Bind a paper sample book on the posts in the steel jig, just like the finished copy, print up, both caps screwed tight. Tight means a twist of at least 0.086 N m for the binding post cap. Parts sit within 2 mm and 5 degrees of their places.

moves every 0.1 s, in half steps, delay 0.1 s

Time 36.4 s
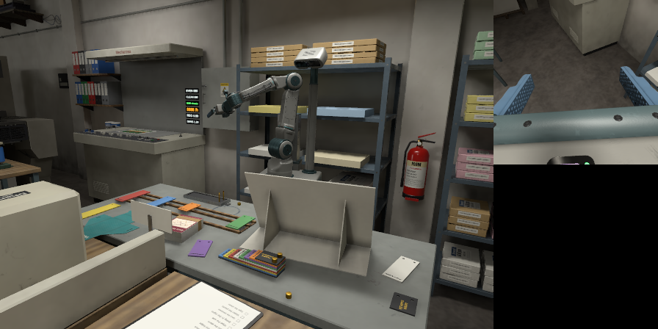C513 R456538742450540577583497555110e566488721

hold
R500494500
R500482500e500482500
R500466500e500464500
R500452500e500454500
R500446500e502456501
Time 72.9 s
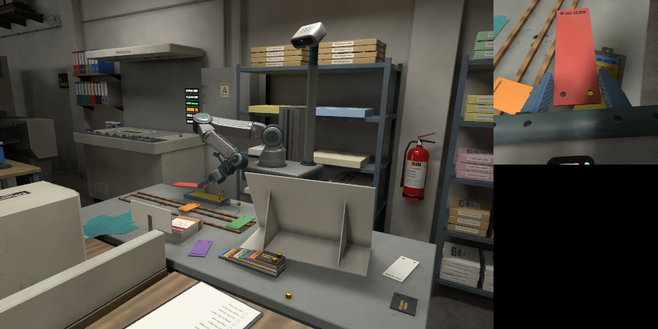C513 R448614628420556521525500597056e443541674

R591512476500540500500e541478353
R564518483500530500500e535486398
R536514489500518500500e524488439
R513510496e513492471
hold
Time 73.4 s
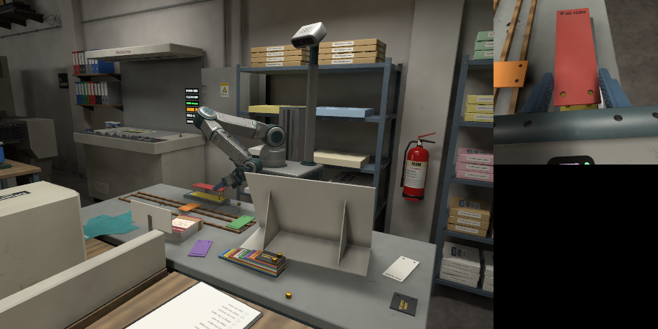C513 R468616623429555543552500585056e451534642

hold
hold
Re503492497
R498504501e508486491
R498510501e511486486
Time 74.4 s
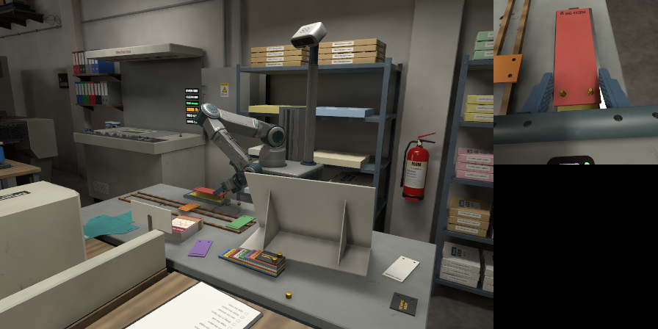C513 R468623624429555544553500585056e455530635

R500524500e519494472
R500514500500500500511e513492482
R500506500e507494490
hold
hold
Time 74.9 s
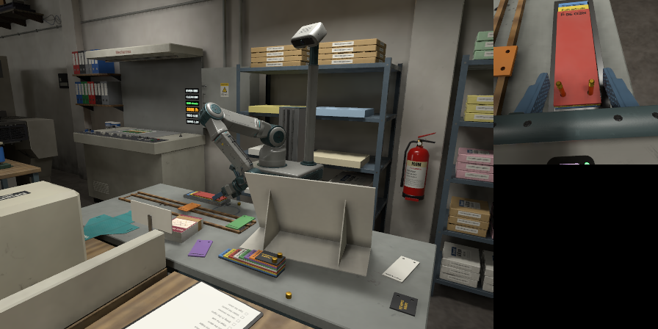C513 R468627623429555544553500585067e460529629

hold
hold
R502482499e512470499
R505462494500498500503e529442494
R515442479499492498500e538428495
R528438461499482498508e538436493
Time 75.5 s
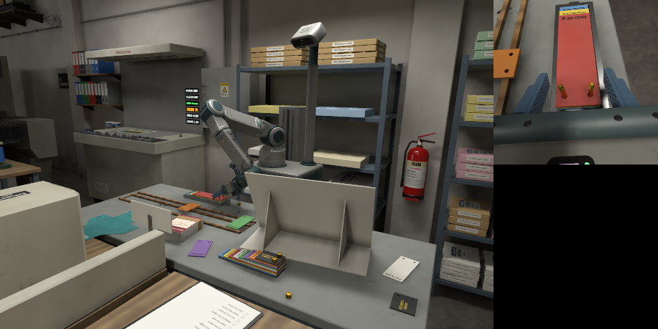C513 R468624623429555544553500585070e462524628

R547452432499470496500e540460474
R563472409499460496503e544484452
R571490394498454494500e549500440
R574502391498452494500e549510438
R572512398498454494500e545520439
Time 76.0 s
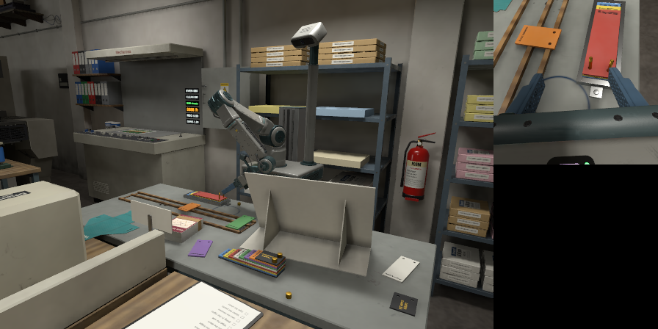C513 R481614605422558522527500596081e474515620

R564520406499458496500e540524445
R547524432499468496500e530522460
R529522458499480498500e517520474
R513514482
hold
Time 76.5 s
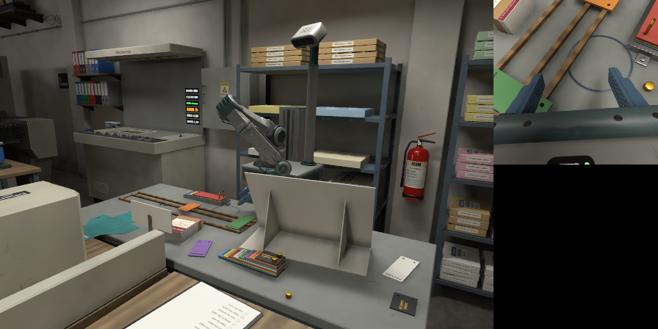C513 R496618585421561497496500600081e483520608

hold
hold
hold
hold
B500500503
B500500509
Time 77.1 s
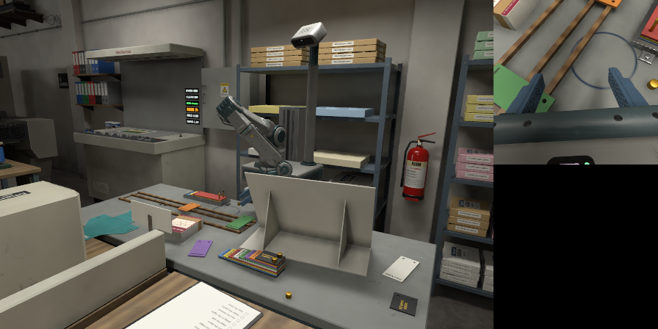C513 R496619584421561496495500600081e483521607

B500500517
B500500525
B500500532
R502498499500498500500 B500500538
B500500544
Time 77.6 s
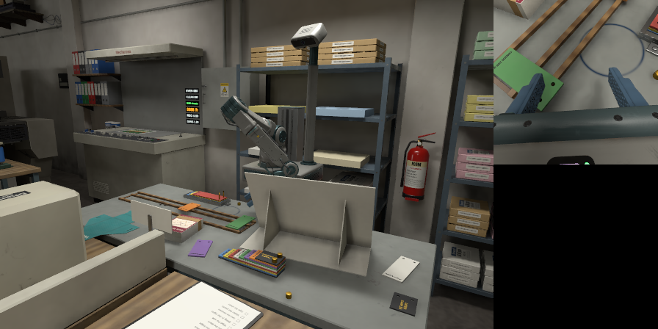C513 R504619580422561490487500599081e488521603

B500500550
B500500556
B500500561
B500500566
B500500570
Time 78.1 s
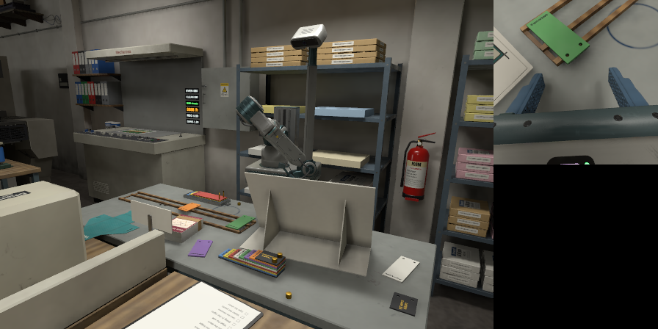C513 R526619574425561475468500595081e505521594

B500500575
R502500501 B500500579
B500500582
B500500585
B500500587
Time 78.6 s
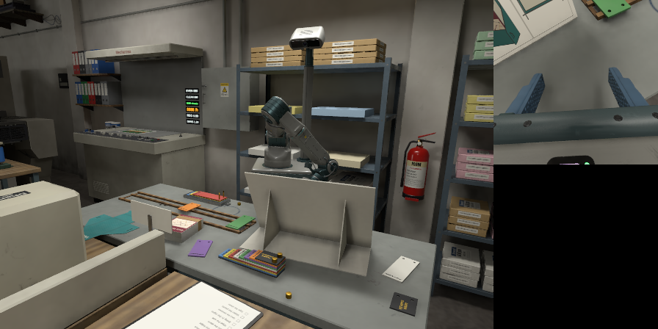C513 R558619573435561455443500582081e532521587

B500500589
B500500590
B500500591
B500500592
R500500500 B500500591
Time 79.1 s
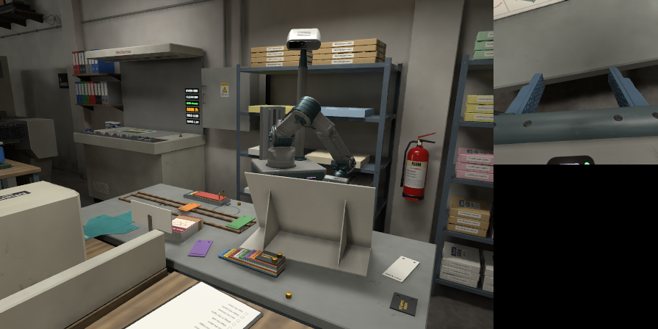C513 R593619583452561437420500560081e564521587

B500500589
B499500587
B499500585
B500500583
B500500580
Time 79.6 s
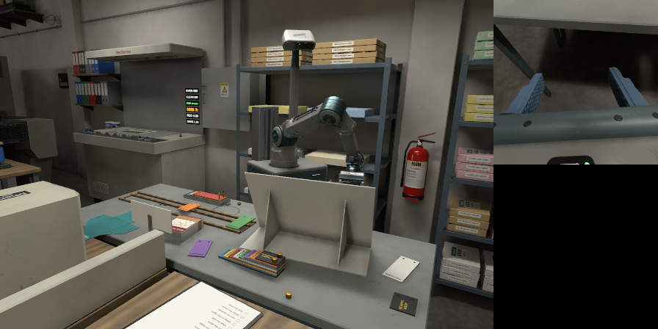C513 R623619603474561425406500533081e594521598

R499500498 B500500576
B500500571
B500500566
B500500560
B500500555
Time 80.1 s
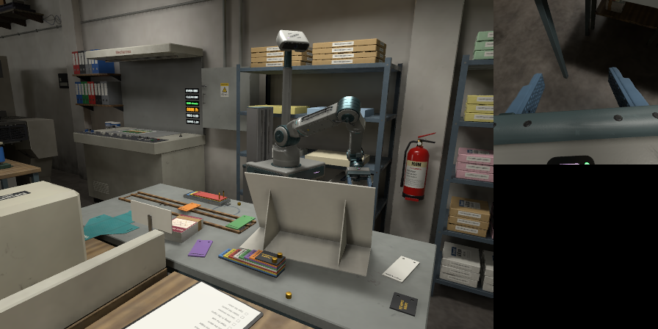C513 R642619625494561421400500508081e616521614

B500500549
R499500498 B500500544
B500500537
B500500530
B500500523
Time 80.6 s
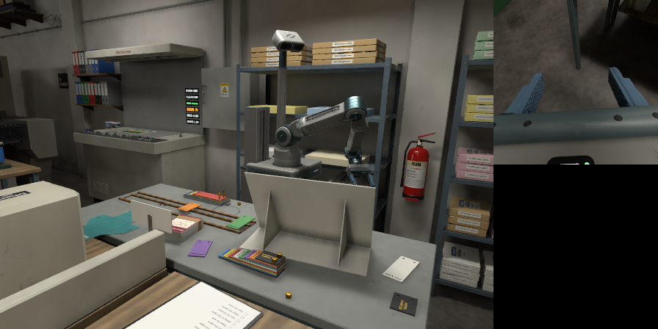C513 R651619641506561421400500492081e628521627

R499500498 B500500517
B500500510
B501500502
B507500492
B516500481
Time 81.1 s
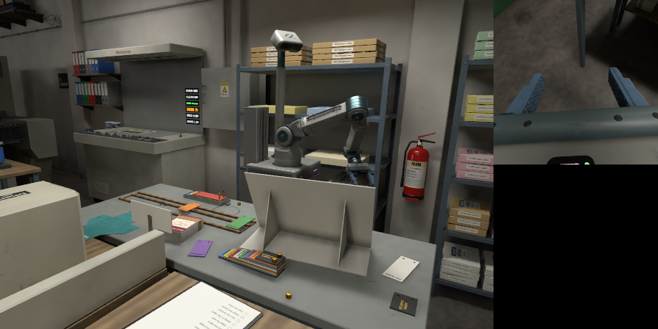C513 R653619645510561422401500487081e631521631

R501502498 B525499469
R501502496502502499500 B534499458
B543498449
B551497441
R501502498 B557496433
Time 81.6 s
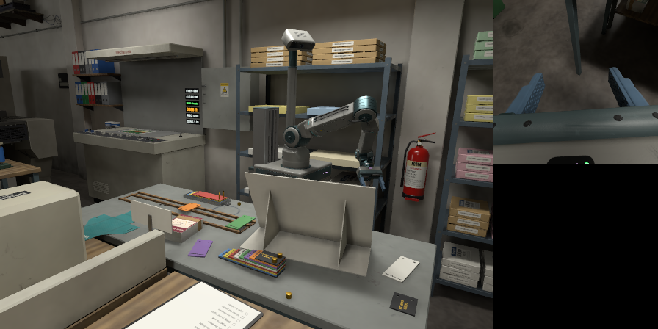C513 R659619621499562421400500501081e635521613

B563496428
B567495424
R499500498 B571495419
B573494415
B573494416
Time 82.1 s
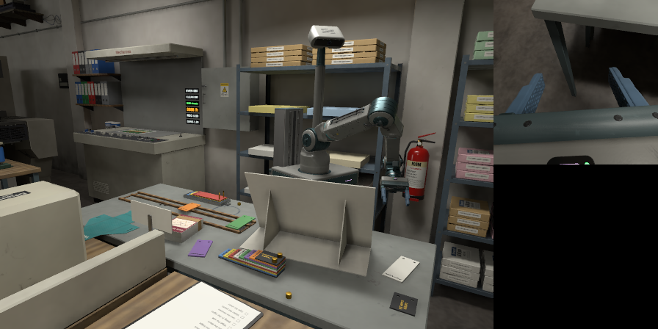C513 R663619571478562425404500528081e637521571

B572494416
B571494421
B568495424
B563495429
B558496435
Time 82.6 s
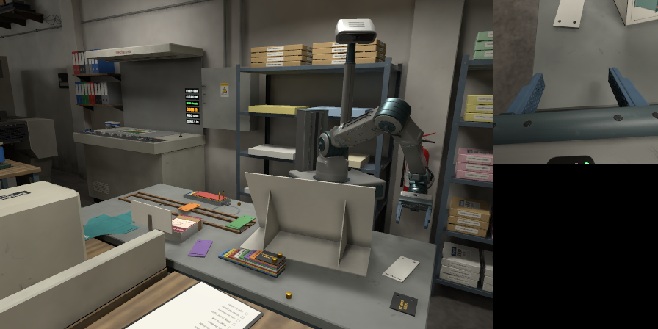C513 R651619517457562434417500555081e625520525

B551497442
B544497452
B535498460
B527498471
B517499483
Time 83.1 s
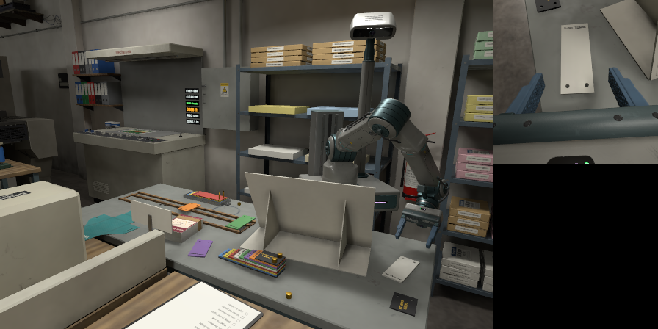C513 R635619486445562444428500570081e610520496

R503498503 B508499492
hold
hold
R500500500
hold
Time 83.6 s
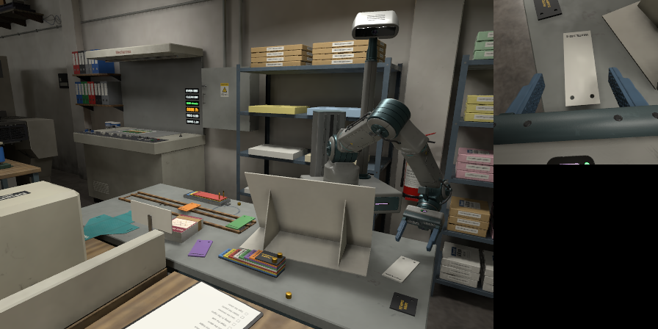C513 R633619483444562445430500571081e608520491

hold
hold
hold
hold
hold
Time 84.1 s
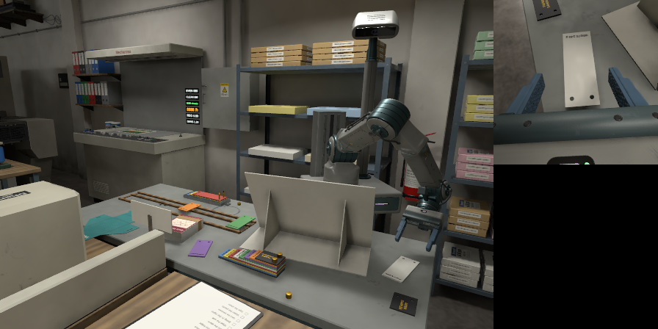C513 R633619482444562445430500571081e608521491

R501502502
R504508505
R507522510500498500500
R508534512
R505534511
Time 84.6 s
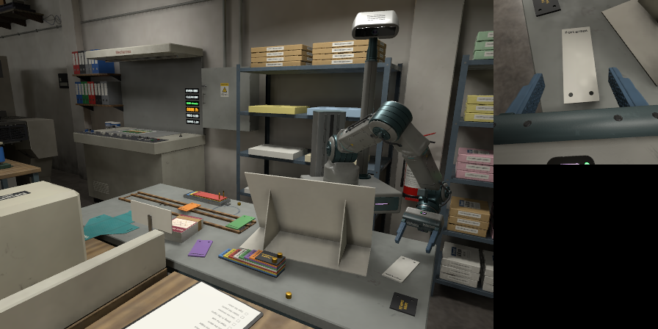C513 R634622484444562444429500571081e609522491

R504526507
R501514504500498500500
hold
hold
hold
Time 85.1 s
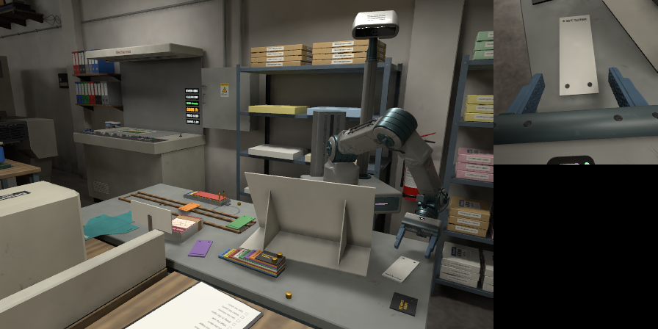C513 R634627485445562444429500570081e612527489

R494508495500500500497
R489516491500502500490e490516495
R484526488e487524491
R482530487
R487524491
R494516495
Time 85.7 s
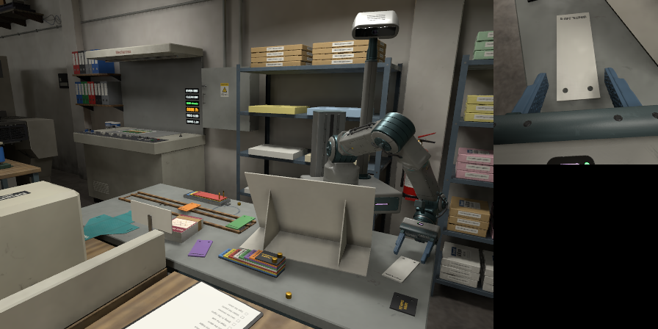C513 R631631483444562444429500571071e610531488

hold
hold
hold
R500500500500500500473
hold
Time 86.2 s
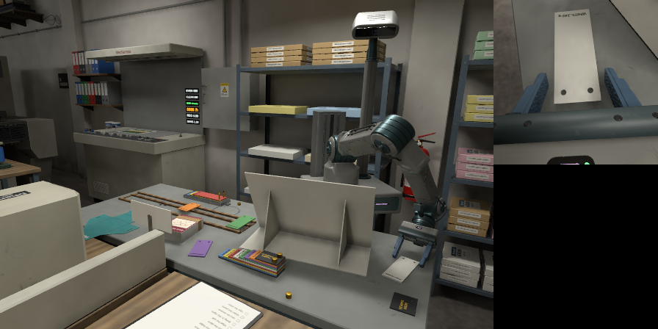C513 R631633482444562444429500571071e610532487

hold
hold
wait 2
Re509490504
Re531470512
Re550456521
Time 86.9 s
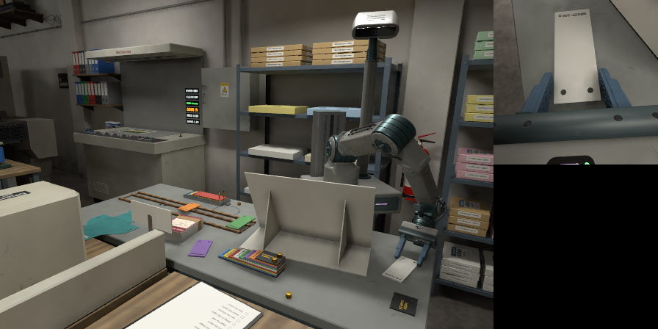C513 R631633482444562444429500571056e611532488

Re557454525
R500496500e552456527
R500482500e530458525
R498460501e502452522
R498426501e480430531
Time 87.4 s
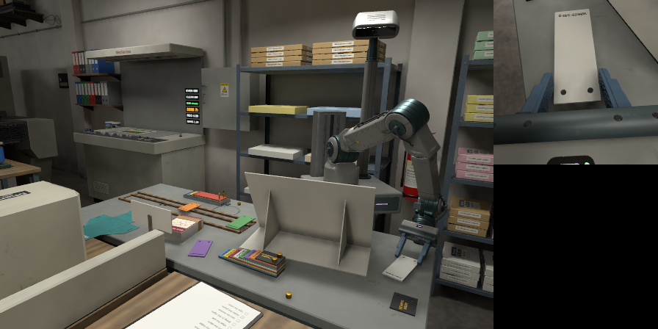C513 R631631482444562444429500571056e623521494

R496396499e466406547
R493378498e459390566
R489372497501504502500e454388578
R484370494e453392591
R481370491498506501500e454400601
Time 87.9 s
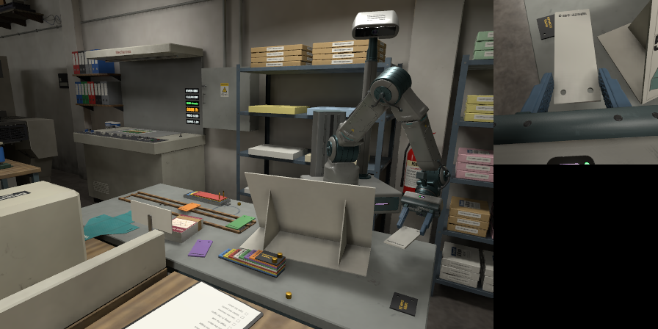C513 R629603482444562445430500572056e614497507

R474372491498506501500
R470374490501508502500
R463376488501508502500
R456378486498510501500
R446382485498512501500
